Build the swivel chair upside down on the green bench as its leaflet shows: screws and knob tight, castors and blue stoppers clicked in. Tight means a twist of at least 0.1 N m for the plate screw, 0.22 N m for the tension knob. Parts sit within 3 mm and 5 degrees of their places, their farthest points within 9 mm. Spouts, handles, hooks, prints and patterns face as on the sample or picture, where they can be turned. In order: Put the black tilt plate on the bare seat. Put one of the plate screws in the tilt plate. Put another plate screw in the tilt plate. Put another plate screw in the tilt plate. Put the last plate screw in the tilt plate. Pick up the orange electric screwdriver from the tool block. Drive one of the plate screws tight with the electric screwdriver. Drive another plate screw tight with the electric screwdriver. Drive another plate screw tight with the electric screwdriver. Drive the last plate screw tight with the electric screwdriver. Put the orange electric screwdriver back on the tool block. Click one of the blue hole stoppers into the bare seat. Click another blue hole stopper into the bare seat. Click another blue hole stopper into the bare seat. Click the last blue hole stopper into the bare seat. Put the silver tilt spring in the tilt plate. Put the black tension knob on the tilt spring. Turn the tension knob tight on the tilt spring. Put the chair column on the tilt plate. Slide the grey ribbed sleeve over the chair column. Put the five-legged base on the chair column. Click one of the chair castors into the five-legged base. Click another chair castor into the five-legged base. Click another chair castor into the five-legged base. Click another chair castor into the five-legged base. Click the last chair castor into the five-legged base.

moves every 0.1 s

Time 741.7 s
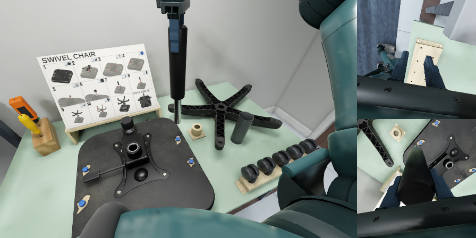C544 R497535356500600499480499402049e562503324 L374610225499600500462500592030e391514164 E478544

R462484467500505500500e475486494
R461485467500506500500e471486493
R461487467501505500500e471487492
R463489469501504500500e472489491
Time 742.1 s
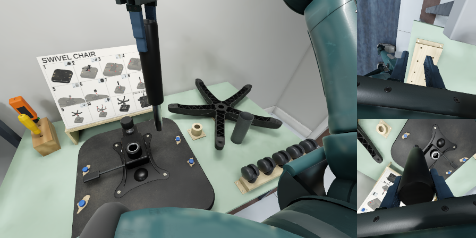C544 R480530341500600499472499404049e550498322 L374610225499600500462500592030e391514164 E478544

R468493473500503500500e474492492
R472498478500502500500e478495493
R475502480500501500500
R477504482
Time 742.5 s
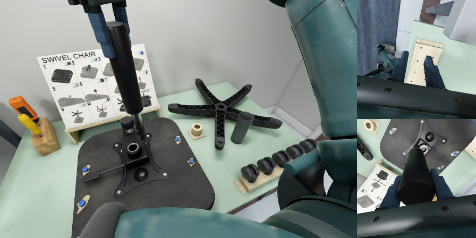C544 R467530331500600499469499405049e539495319 L374610225499600500462500592030e391514164 E478544

R481505485
R486504489
R493500494
R498498498
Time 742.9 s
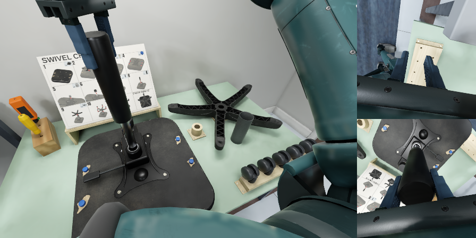C544 R461533326500600499469499405049e534496318 L374610225499600500462500592030e391514164 E478544

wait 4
R501497499
hold
R501496500
hold
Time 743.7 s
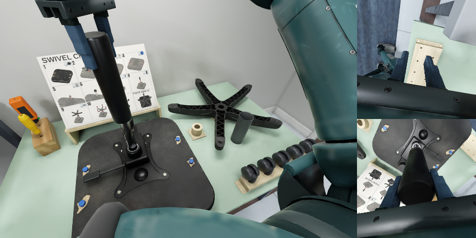C544 R461533326500600499469499405049e534496318 L374610225499600500462500592030e391514164 E478544

hold
R500501499
R499505499
R500505500
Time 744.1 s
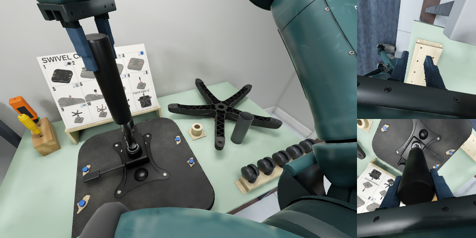C544 R461534326500600499469499405049e534496319 L374610225499600500462500592030e391514164 E478544

R500503500
R500502499
R500503499
R501507500
